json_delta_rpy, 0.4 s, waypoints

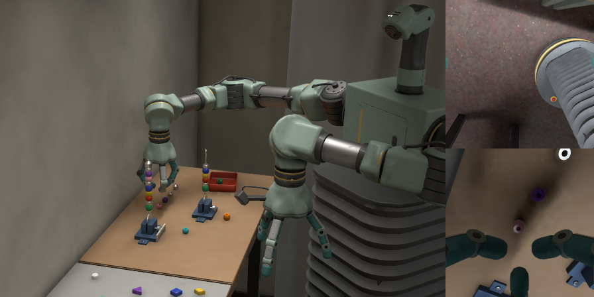R 437 -521 64, -1 0 -100, -71 70 1, 26, tips 0 -21 132, 18 10 133, -18 10 132. L 495 170 202, 0 0 -100, 0 -100 0, 142, tips 0 82 147, 71 -41 147, -71 -41 147. Base. Camera 1225 1135 844, -49 -81 -34, -86 51 2

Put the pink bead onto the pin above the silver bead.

{"right": {"position": {"x": 0.7, "y": -2.0, "z": -64.3}, "rotation": {"roll": -0.1, "pitch": -0.3, "yaw": 0.0}, "thumb": {"thumb_x": 0.0, "thumb_y": -0.1, "thumb_z": 0.0}, "index": {"index_x": -0.1, "index_y": 0.1, "index_z": 0.1}, "middle": {"middle_x": 0.1, "middle_y": 0.3, "middle_z": -0.2}}, "left": {"position": {"x": -0.2, "y": 0.1, "z": 0.0}, "rotation": {"roll": -0.1, "pitch": 0.0, "yaw": 0.0}}, "base": {"forward": 0.1, "left": 0.2, "turn_left": 0.0}}
